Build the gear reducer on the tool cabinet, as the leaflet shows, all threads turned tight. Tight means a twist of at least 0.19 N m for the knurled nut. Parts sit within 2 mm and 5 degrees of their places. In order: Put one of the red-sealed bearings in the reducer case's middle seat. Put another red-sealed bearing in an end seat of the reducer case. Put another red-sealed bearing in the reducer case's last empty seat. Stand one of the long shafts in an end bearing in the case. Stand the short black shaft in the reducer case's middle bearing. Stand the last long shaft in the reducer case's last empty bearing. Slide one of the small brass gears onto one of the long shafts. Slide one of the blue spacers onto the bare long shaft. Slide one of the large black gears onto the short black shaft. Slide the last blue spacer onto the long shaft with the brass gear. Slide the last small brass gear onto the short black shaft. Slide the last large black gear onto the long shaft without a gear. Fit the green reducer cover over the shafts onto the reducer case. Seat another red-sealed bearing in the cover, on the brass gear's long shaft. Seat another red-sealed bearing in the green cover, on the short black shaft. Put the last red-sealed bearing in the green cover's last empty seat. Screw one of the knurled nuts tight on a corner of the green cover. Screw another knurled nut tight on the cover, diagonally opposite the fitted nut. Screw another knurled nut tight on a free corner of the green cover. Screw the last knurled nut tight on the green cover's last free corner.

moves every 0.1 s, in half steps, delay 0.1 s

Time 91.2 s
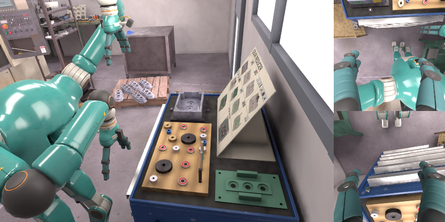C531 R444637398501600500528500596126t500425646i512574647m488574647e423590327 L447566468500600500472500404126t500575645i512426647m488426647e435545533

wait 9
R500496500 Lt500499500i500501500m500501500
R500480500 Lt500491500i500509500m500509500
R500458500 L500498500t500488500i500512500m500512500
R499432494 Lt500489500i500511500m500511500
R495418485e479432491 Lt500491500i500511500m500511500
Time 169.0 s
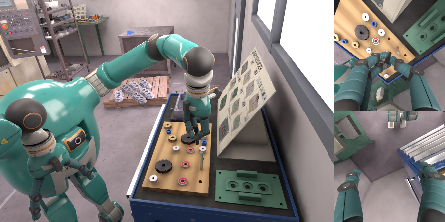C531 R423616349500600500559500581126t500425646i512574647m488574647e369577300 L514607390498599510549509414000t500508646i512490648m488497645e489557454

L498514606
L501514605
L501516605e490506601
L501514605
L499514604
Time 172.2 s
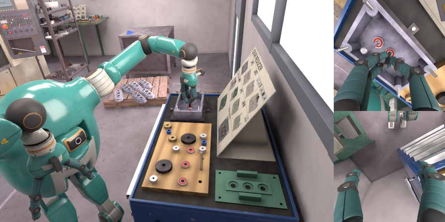C531 R423616349500600500559500581126t500425646i512574647m488574647e369577300 L516629481498599510549510414000t500508646i512490648m488497645e468576532

L498512499
L498514499
L500512500t500496499i500506498
Lt500499499i500502499
Lt500501500i500499500m500499500
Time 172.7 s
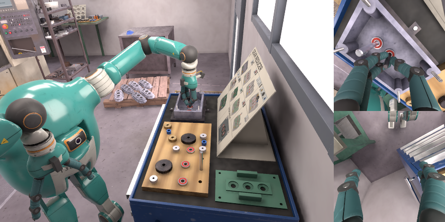C531 R423616349500600500559500581126t500425646i512574647m488574647e369577300 L516632481498599510549510414000t500509646i512490648m488497645e468576532

Lt500502500i500498500m500497500
Lt500503500i500497500m500496500
Lt500504499i500496499m500495500
Lt500508499i500493499m500490501
Li500496499m500490501
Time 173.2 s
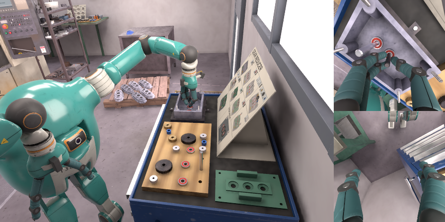C531 R423616349500600500559500581126t500425646i512574647m488574647e369577300 L516632481498599510549510414006t500513646i512486647m488493645e468576532

Lt500504500m500492501
hold
hold
hold
L500478500
L500450500
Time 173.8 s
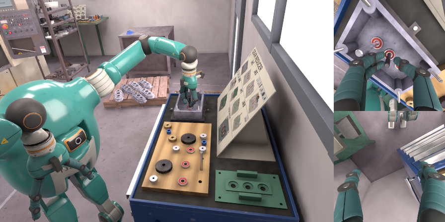C531 R423616349500600500559500581126t500425646i512574647m488574647e369577300 L516632481498599510549510414017t500518645i512483647m488484646e468576532

L500422500
L500406493t500501500i500499500m500498500
L499418461
L500440426
L502468401
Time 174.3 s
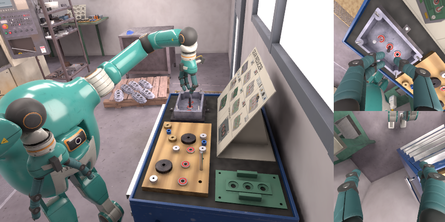C531 R423616349500600500559500581126t500425646i512574647m488574647e369577300 L515613477498600510549509414019t500518645i512482647m488483646e471573529

L501490391e547462428
L502502390e543460423
L502502390500500500500e539464418
L500508390
L501506388
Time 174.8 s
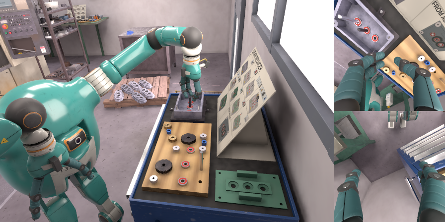C531 R423616349501600500559500581126t500425646i512574647m488574647e369577300 L516609448498599511549510414020t500519645i512482647m488482646e484564508

L501504388
L501506388
L502506390
L501504388e511490398
L501504388e505492393
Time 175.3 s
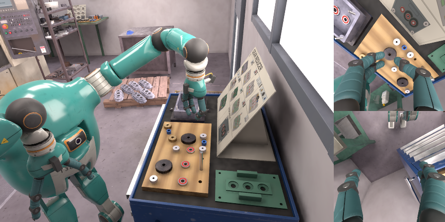C531 R423616349500600500559500581126t500425646i512574647m488574647e370577300 L516611418498599511549511414020t500519645i512482647m488482646e491560482

L501504391e500500393
L500506393499500502500e493506393
L501506398
L502504420
L501502446
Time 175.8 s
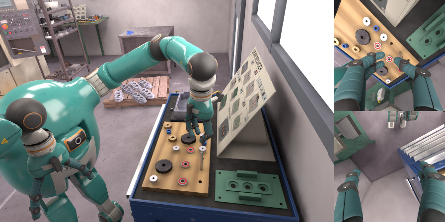C531 R423616349500600500559500581126t500425646i512574647m488574647e369577300 L516612388497599511549511414020t500519645i512482647m488482646e490560452

L500500474
hold
hold
hold
hold
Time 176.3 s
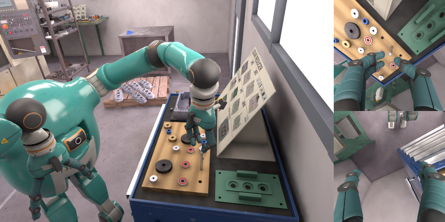C531 R423616349500600500559500581126t500425646i512574647m488574647e369577300 L516612381497599510549510414020t500519645i512482647m488482646e488561444

hold
hold
L501518498
L501536498
L501554498
L501560498498498499500
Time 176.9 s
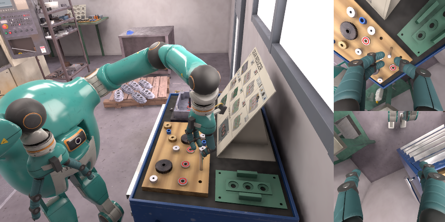C531 R423616349500600500559500581126t500425646i512574647m488574647e369577300 L516618381498599510549510414020t500519645i512482647m488482646e489563445

L500560500
L500550500
L500540500
L500528500
L500514500
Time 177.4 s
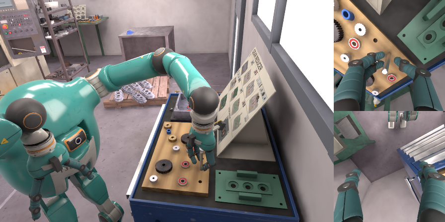C531 R423616349500600500559500581126t500425646i512574647m488574647e369577300 L516631381498599510550510414020t500519645i512482647m488482646e492569446

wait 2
Lt500495500i500505500m500504500
hold
Lt500495500i500505500m500504500
Lt500495500i500505500m500504500
Lt500495500i500505500m500504500
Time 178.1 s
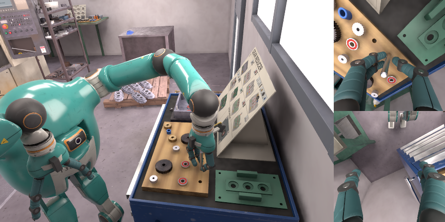C531 R423616349500600500559500581126t500425646i512574647m488574647e369577300 L516632381498599510550510414011t500514645i512486647m488485646e492569446

Lt500495500i500505500m500504500
Lt500495500i500506500m500504500
Lt500500499i500501499m500504500
Lt500501499i500500499m500504500
Lm500505500
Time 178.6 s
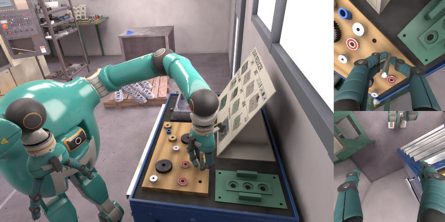C531 R423616349500600500559500581126t500425646i512574647m488574647e369577300 L516632381498599510550510414003t500510646i512490648m488490646e492569446

Lt500499500i500502499m500499500
Lt500495499i500505499m500501499
Lt500496499i500504499
Li500504499
hold
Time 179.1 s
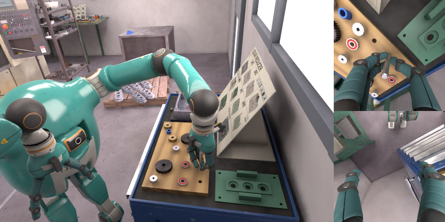C531 R423616349500600500559500581126t500425646i512574647m488574647e369577300 L516632381498599510550510414001t500509645i512490647m488493646e492569446

hold
L499480502
L499460509
L498458539
L494470575
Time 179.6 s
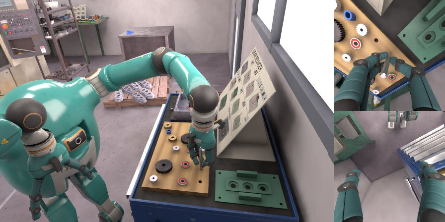C531 R423616349500600500559500581126t500425646i512574647m488574647e369577300 L516628381498600510550509414001t500509645i512490647m488493646e492568447

L496478595t500497499i500505498m500501500
L496484602500502500500e501478601
L495488604t500496499i500506498
L493488603t500495498m500502499
L493492603
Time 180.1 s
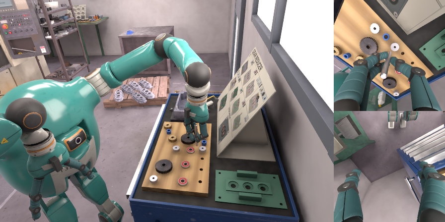C531 R423616349501600500559500581126t500425646i512574647m488574647e369577300 L515622406499600509549509413000t500509645i512490647m488494646e493562472

L496488602i500507498
L496488602
L494488601
L494490601
L496490602
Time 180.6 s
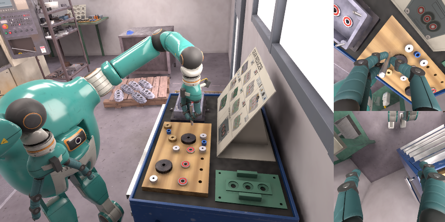C531 R423616349500600500559500581126t500425646i512574647m488574647e369577300 L513619434498600509549509413000t500509645i512490647m488496645e488564499

L496492602
L495496599
L494508594
L495520585
L497530556
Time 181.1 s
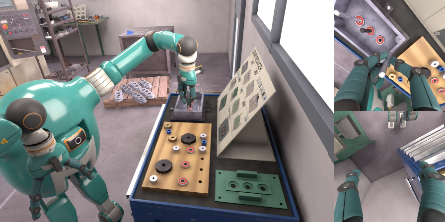C531 R423616349500600500559500581126t500425646i512574647m488574647e369577300 L512618461498600509549509413000t500509645i512490647m488496645e477570521

L500532526
L500520507
hold
L500500500
hold
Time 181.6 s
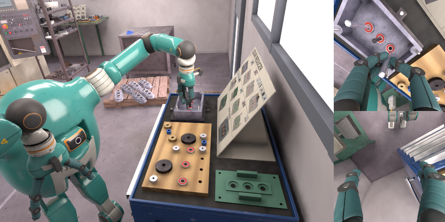C531 R423616349500600500559500581126t500425646i512574647m488574647e369577300 L512624469498599510549510414000t500509645i512490647m488496645e473573527

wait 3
L507512504500502500500
L511524509
L507526507
L503520502
L500510500
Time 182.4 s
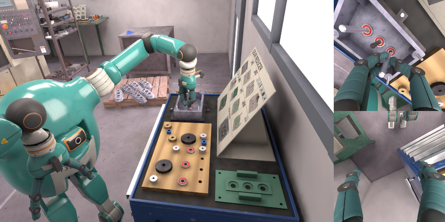C531 R423616349500600500559500581126t500425646i512574647m488574647e369577300 L513628470498599510549510413000t500509645i512490647m488496645e473573527

L500504500
hold
hold
Li500508496
hold
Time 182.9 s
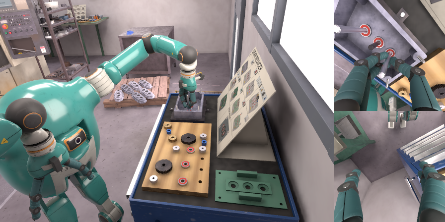C531 R423616349500600500559500581126t500425646i512574647m488574647e369577300 L513630470498599510548510413000t500509645i512490647m488496645e473574527

hold
L500504500
L500510500
L500514500
L498512499t500497499i500505498
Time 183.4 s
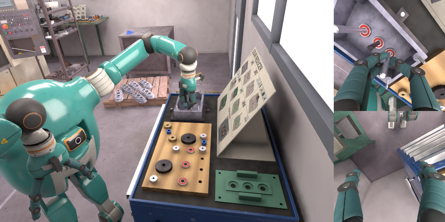C531 R423616349500600500559500581126t500425646i512574647m488574647e369577300 L513631470498599510548510413000t500509645i512490647m488496645e473574527

L498508499t500499499i500502499
Lt500501500i500499500m500499500
L500500500t500502500i500498500m500497500
Lt500503500i500497500m500496500
Lt500504500i500496500m500495500
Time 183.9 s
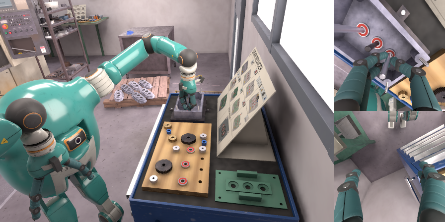C531 R423616349500600500559500581126t500425646i512574647m488574647e369577300 L513632470498599510548510413001t500510645i512489647m488495645e473574527

Lt500507500i500494500m500492501
Lm500492501
Lm500493501
Li500499500m500496501
hold
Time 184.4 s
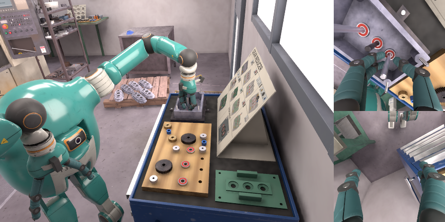C531 R423616349500600500559500581126t500425646i512574647m488574647e369577300 L513632470498599510548510413016t500517645i512483647m488486646e473574527

Lm500499501
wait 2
L500476500
L500450500
L500422500
L496410495500498500500t500504500i500497500m500496500
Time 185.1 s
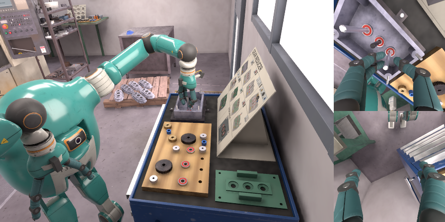C531 R423616349500600500559500581126t500425646i512574647m488574647e369577300 L513625470498599510549510413018t500518645i512483647m488483647e473573527

L473436468498492499500t500507500i500493500m500493500
L451478440496486500500
L439514425494484498500
L437538424492484497500
L439548425492484497500
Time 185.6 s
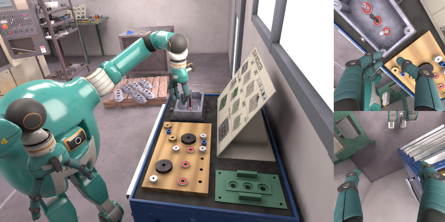C531 R423616349500600500559500581126t500425646i512574647m488574647e369577300 L503617457499600506557506418031t500525645i512476647m488477647e476571523

L443546430492484497500e517488473
L455536445494488498500e514486475
L469524463496492500500
L485514483497494501500
hold
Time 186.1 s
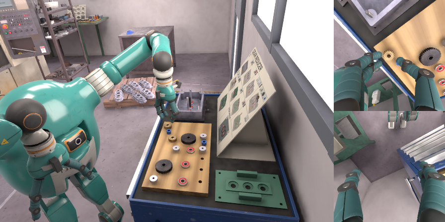C531 R423616349500600500559500581126t500425646i512574647m488574647e370577300 L490626442500600501566501425031t500525645i512476647m488476647e480568517

hold
hold
hold
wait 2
L501518498
L499536497
